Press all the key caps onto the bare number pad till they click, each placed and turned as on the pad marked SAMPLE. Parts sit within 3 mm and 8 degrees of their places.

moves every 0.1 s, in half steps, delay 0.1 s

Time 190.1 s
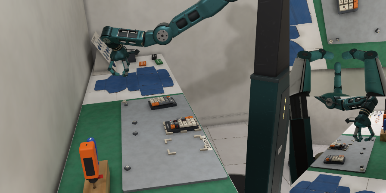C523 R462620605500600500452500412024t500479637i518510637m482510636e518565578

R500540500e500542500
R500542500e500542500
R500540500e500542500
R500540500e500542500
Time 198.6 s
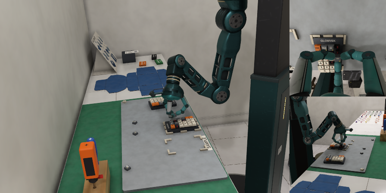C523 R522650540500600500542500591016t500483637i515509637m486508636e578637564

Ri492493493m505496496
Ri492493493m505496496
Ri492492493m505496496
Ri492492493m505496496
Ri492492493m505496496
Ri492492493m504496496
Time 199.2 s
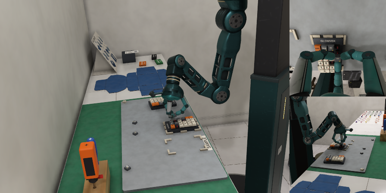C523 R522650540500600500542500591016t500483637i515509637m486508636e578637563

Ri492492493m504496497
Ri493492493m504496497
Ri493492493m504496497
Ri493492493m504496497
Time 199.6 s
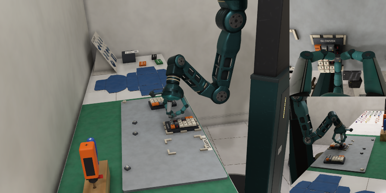C523 R522650540500600500542500591016t500483637i515509637m486508636e578637563

Ri493492493m504496497
Ri493492493m504496497
Ri493492493m504496497
R500504500t500506496i493492493m504497497
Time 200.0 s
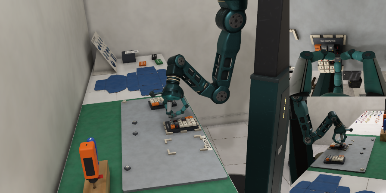C523 R522650540500600500542500591016t500483637i515509637m486508636e578637563

R502514498500498500500i493492493m504497497
R504522499i493492493m504497497
R502522500500498500500i493492494m504497497
R502516500i493492494m504497497
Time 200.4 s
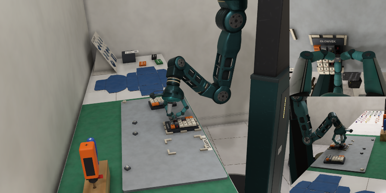C523 R523653540500600500542500591016t500483637i515509637m486508636e580637564

R500508500i493492494m504497497
Rt500503498i496495497m502498499
R500502500t500501500i499499500m501500500
Rt500499500i501500500m499500500
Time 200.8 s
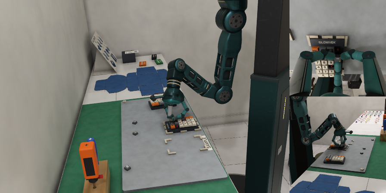C523 R523655540500600500541500591016t500483637i515509637m486508636e582637564

Rt500498500i502501500m498501500
Rt500497500m498501500
hold
hold
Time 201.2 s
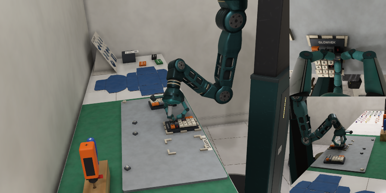C523 R523655540500600500541500591020t500482636i516509637m484509636e582637564

Rt500498501
R500496500
R502490500
R502488500
Rt500500499
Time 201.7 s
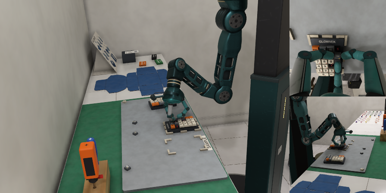C523 R523654540500600500541500591022t500480637i517510637m484509636e581637564

Rt500501499
Ri500500499
hold
Rt500505500i495497499m504498500
Ri496498500
R500500498t500505500i496498500m504498500
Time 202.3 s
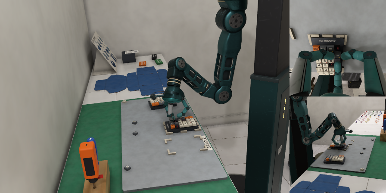C523 R523653540500600500541500591017t500483636i515509636m485509636e581637564

Rt500504500i496498500m504498500
Rt500504500i496498500m504498500
Rt500500499i498499499m501499499
Rt500503498i496498497m504498497
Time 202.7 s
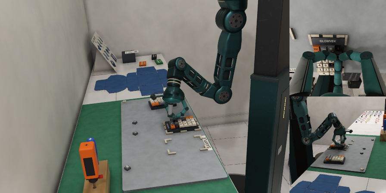C523 R523653540500600500541500591007t500488636i510506636m490506636e581637564

Rt500500499i499500500m501500500
Rt500502499i497498499m503498499
Rt500503499i496498498m504498498
Rt500504498i495497496m506497496
Rt500499502i501501502m499501502
Rt500499502
hold
R500502500
R500506500
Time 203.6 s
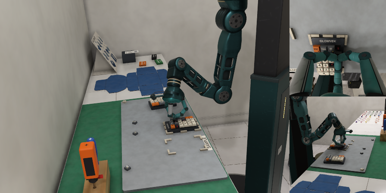C523 R523653540500600500541500591003t500490636i508505637m491505637e581637564

R500508500
R500508500
R500506500
hold
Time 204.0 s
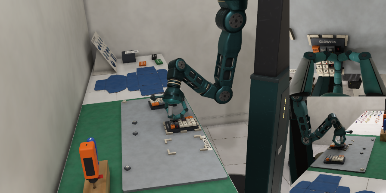C523 R523655540500600500541500591003t500490636i509505637m491505637e582637564

R500504502500496500500
R500504500500486500500
R500504500500484500500
R500504500500490500500m499500500
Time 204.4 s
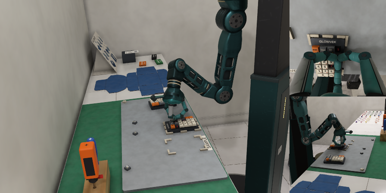C523 R523655540500600500537500593003t500490636i508505636m491505636e581637564

hold
R500506502t500499501i501501501
R500510502
R502514502
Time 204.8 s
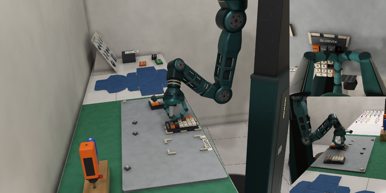C523 R523655540500600500533500594003t500490636i508505636m491505636e581637564

R502516500i502501501
Ri502501502
Rm499501502
Rt500499501i500500501m500500501
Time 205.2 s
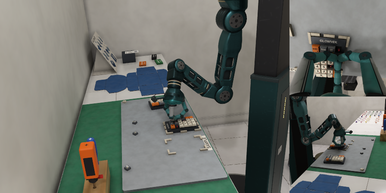C523 R523656539499600500533501594002t500491635i508505635m492505635e582637564

R500514502t500501500i498499499m502499499
Rt500503498i495497497m505497497
R495508507500502498500
R485496522500508498500
R466488542500518498500t500501499i496498498m504498498
R447480561500528498500t500496501i501501500m498501500
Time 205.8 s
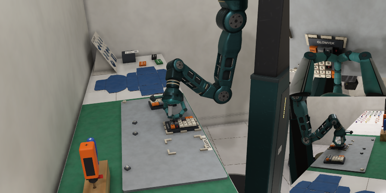C523 R521655542500600500537500593001t500492634i508505634m492504634e581637564

R433480577502536500500t500490502i507504501m492505501
R421482592502542500500t500488503i510506502m490506502
R413486599502544500500t500491501
R411488603502546500500
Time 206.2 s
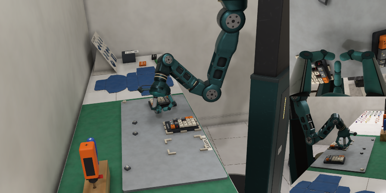C523 R507651559501600500560500580018t500481637i515508636m485509636e570635567

R413490603502546502500
R413492601502546502500
R413494601502546502500
R411496601502544502500
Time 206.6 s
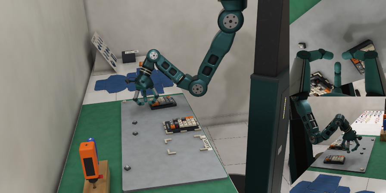C523 R489650580501600500583499556025t500479636i518510637m483510636e557630575

R411498601502544502500
R411500601502544502500
R416502597501542504500
R428506585503536505500
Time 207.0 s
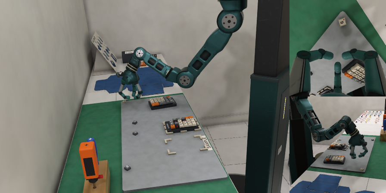C523 R470649601501600499596499528025t500479636i518510637m482510636e544621583

R442510567503530505500
R459512545502522502500
R474510525502514500500
R488508511502506500500
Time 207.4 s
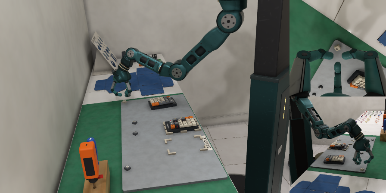C523 R460651614500600500600500509025t500479636i518510637m482510636e536613590

R496504501
R498502498500500500500
hold
R500500500
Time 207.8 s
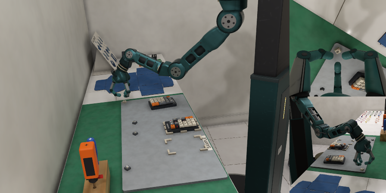C523 R459652614501600500600499507025t500479636i518510637m482510636e535612590

hold
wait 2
R500520498
R500540498
R500546498
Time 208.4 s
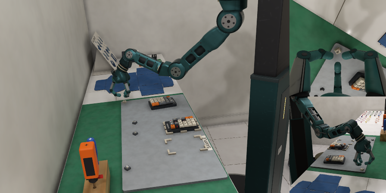C523 R459653614500600500600500507025t500479636i518510637m482510636e535612590

R500534500
R500522500
R500512500
hold
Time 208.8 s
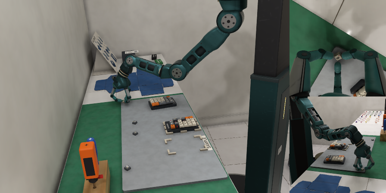C523 R459661614501600500600499507025t500479636i518510637m482510636e536613589

hold
Rt500503500i498499500m502499500
Rt500506500i496497500m504498500
hold
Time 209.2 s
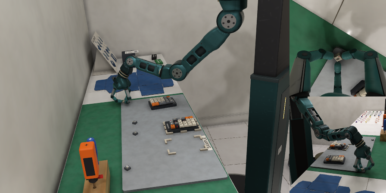C523 R459662614500600500600500507023t500480636i517510637m483510636e536613589

Rt500504500i496497500m504498500
Rt500499500i499500500m501500500
Rt500501499i497498498m503498498
Rt500502497i496497496m504497496
Rt500503498
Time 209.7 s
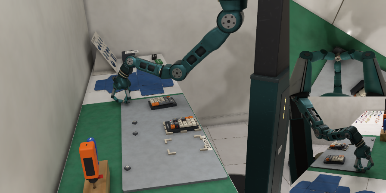C523 R459661614500600500600500507017t500483636i515508637m485508637e536613589

Rt500504498i495497496m506497496
Ri494496496
Rt500505498i493496496m507496496
Rt500505497m508496495
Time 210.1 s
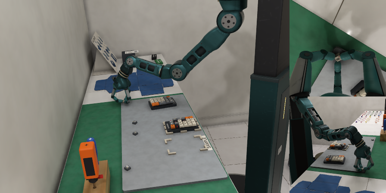C523 R459662614500600500600500507017t500483636i514508636m485508636e536613589

R500492500e500494500
R500480500e500480500
R500464500e500464500
R500452500e500456500
